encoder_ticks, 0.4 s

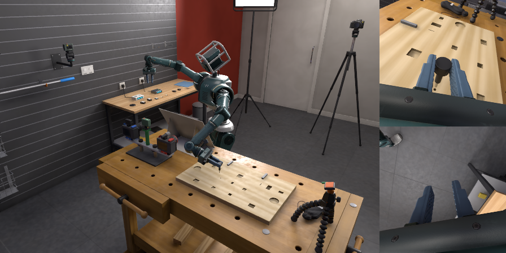R joints 125 57 -108 69 -77 107 -58, 490 -443 338, 0 0 -100, 94 -35 0, 30. L joints 89 71 -127 60 -125 104 131, 262 739 120, -71 63 -32, 67 74 -1, 22. Torso joints 479. Base. Camera 795 2021 969, -24 -88 -40, -96 27 -1
3465,2694,815,2830,1174,3266,1383,30,3066,2852,599,2732,624,3236,3541,22,479,0,0,2048

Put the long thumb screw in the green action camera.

3465,2694,815,2830,1174,3266,1383,30,3209,2896,612,2985,497,3322,3406,0,479,0,0,2048
